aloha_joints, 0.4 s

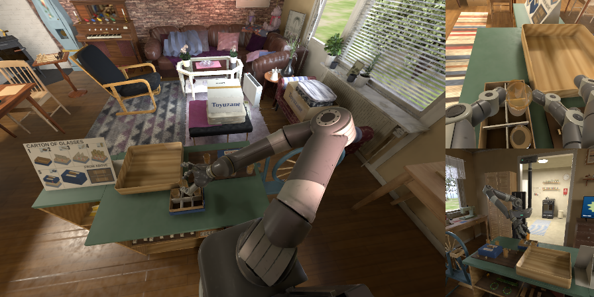R joints 60 63 61 139 -47 -2 45, 481 198 174, 26 75 -61, 95 -31 2, 39, tips 0 -33 175, 30 95 176, 0 29 178, -30 98 176. Torso joints 865. Base. Camera 32 132 914, 63 -19 -75, -29 -96 0
[1.046, 1.097, 1.071, 2.419, -0.813, -0.033, 0.788, 0.25, 0.000, -0.033, 0.175, 0.030, 0.095, 0.176, 0.000, 0.029, 0.178, -0.030, 0.098, 0.176, 0.865, 0.000, 0.000, 0.000]

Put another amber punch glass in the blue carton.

[0.989, 1.142, 0.967, 2.396, -0.813, -0.119, 0.763, 0.16, 0.000, -0.024, 0.173, 0.030, 0.095, 0.176, 0.000, 0.014, 0.174, -0.030, 0.097, 0.176, 0.865, 0.000, 0.000, 0.000]
